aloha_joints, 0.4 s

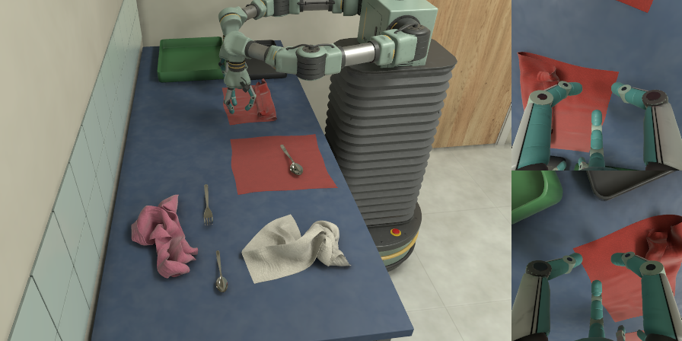R joints 87 19 -87 64 -129 110 61, 619 -128 57, 0 1 -100, -63 77 0, 50, tips 0 -33 147, 28 16 146, -29 17 147. L joints 87 16 -88 63 -128 110 56, 617 110 57, 0 0 -100, 71 70 0, 51, tips 0 33 147, 29 -17 146, -29 -17 146. Torso joints 338. Base. Camera 747 1569 874, -11 -79 -61, -99 13 0
[1.526, 0.287, -1.530, 1.099, -2.242, 1.916, 0.976, 0.36, 0.000, 0.033, 0.147, 0.029, -0.017, 0.146, -0.029, -0.017, 0.146, 1.516, 0.329, -1.511, 1.126, -2.258, 1.917, 1.058, 0.35, 0.000, -0.033, 0.147, 0.028, 0.016, 0.146, -0.029, 0.017, 0.147, 0.338, 0.000, 0.000, 0.000]

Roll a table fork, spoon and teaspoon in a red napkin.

[1.529, 0.244, -1.537, 0.989, -2.233, 1.901, 0.916, 0.36, 0.000, 0.034, 0.147, 0.029, -0.017, 0.147, -0.029, -0.017, 0.146, 1.524, 0.288, -1.530, 1.022, -2.233, 1.897, 0.916, 0.35, 0.000, -0.033, 0.146, 0.028, 0.017, 0.146, -0.029, 0.017, 0.147, 0.338, 0.000, 0.000, 0.000]
